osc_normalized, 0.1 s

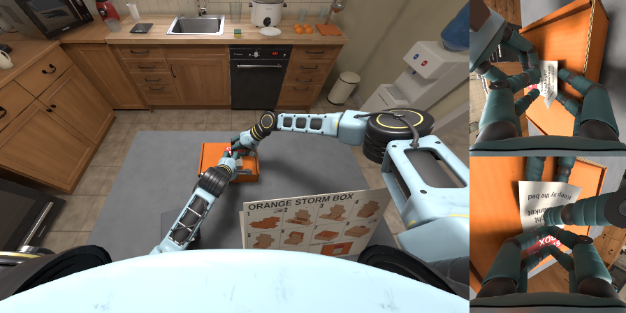R 515 -2 95, 0 59 -81, 0 81 59, 0, tips 19 -3 128, 19 6 131, -19 7 131, -19 -2 127. L 451 3 106, 69 -24 -68, -70 0 -71, 28, tips 18 23 130, 19 -22 131, -19 -21 131, -19 16 128. Base. Head 0 57. Camera 123 -2 665, 54 0 -84, 0 -100 0

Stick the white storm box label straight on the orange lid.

[0.000, 0.000, 0.000, 0.000, 0.000, 0.000, 1.00, 0.000, 0.000, 0.000, 0.000, 0.000, 0.000, 0.000, 0.000, 0.000, 0.000, 0.000, 0.000, 0.000, 0.000, 0.000, 0.000, 0.000, 0.000, 0.39, 0.000, -0.008, 0.002, 0.000, 0.010, 0.000, 0.000, 0.006, 0.000, 0.000, -0.014, 0.001, 0.000, 0.000, 0.000, 0.000, 0.000]
